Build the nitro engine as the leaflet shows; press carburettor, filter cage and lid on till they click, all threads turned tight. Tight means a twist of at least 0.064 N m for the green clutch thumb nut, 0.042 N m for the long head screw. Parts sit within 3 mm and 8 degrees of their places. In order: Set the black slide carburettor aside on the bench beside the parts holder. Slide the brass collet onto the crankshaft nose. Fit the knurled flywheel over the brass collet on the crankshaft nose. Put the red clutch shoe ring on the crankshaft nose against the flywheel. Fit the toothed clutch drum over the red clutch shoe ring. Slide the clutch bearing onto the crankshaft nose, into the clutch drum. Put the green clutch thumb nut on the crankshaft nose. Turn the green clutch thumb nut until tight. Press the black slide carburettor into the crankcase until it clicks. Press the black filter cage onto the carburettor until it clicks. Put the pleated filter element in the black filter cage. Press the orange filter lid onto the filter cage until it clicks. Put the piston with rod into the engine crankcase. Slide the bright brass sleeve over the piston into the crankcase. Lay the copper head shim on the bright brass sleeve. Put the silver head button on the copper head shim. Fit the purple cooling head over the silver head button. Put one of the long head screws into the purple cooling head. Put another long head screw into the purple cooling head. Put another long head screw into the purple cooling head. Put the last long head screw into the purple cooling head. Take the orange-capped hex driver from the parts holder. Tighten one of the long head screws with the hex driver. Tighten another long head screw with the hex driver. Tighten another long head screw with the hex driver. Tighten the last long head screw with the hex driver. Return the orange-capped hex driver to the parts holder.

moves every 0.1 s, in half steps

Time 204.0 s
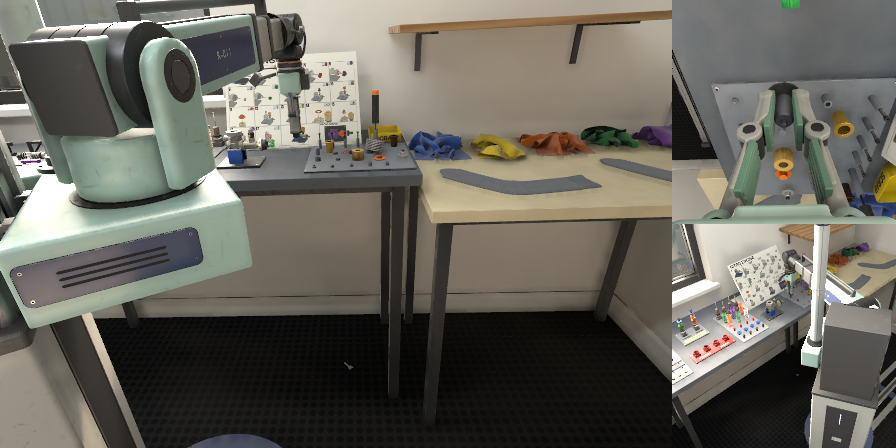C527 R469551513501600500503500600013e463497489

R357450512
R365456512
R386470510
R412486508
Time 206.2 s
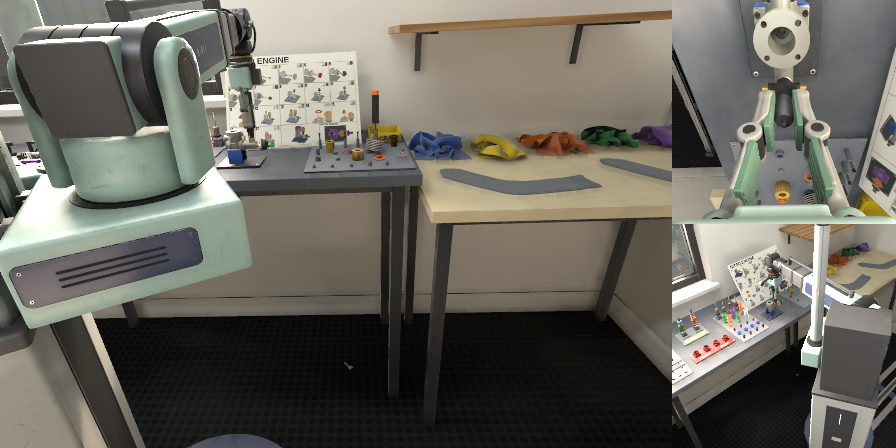C527 R441548515500600500503500600013e440494491

R500528500
R500502502
hold
hold
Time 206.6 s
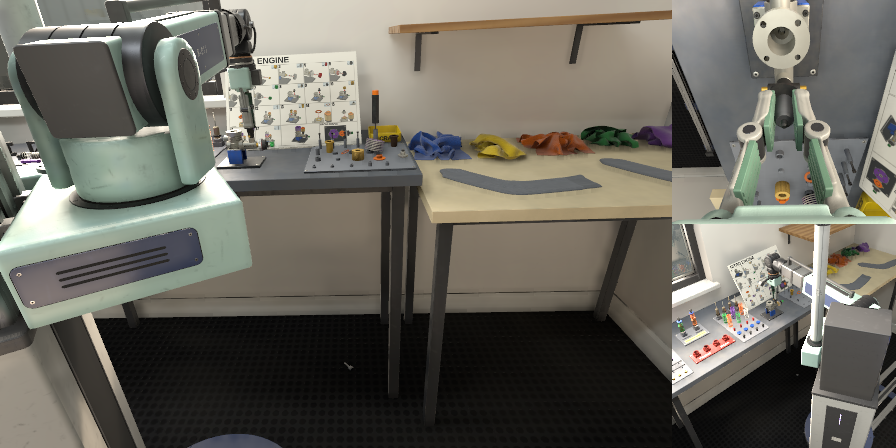C527 R441548515500600500503500600013e440494491

hold
hold
hold
R500496500
R500494500
hold
hold
R500500500
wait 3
R500500500500500500512
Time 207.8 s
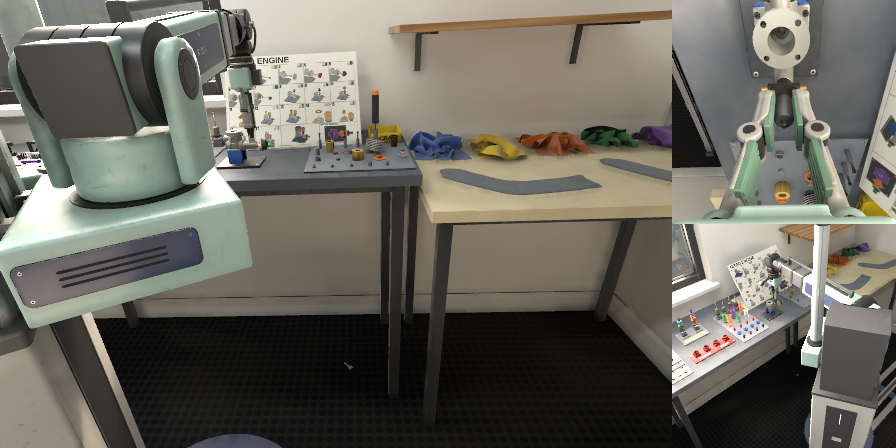C527 R441548515500600500503500600013e440494491

hold
hold
hold
hold
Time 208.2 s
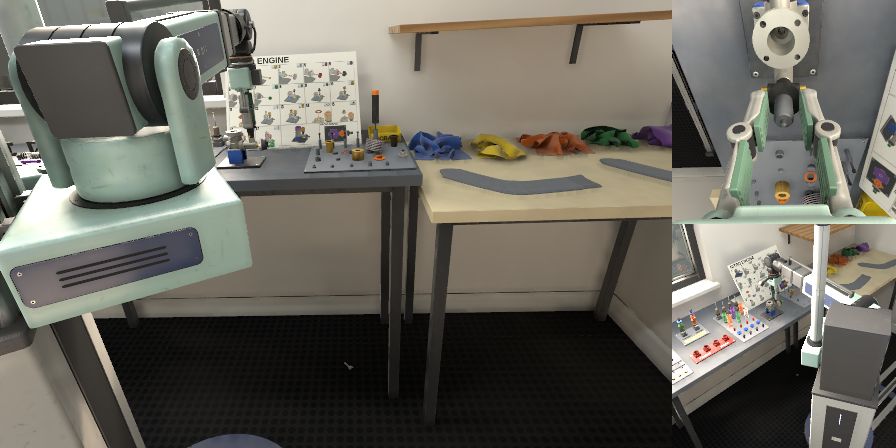C527 R441548516500600500503500600025e440494491

R500492500
R500480500
R502462500
R506450499
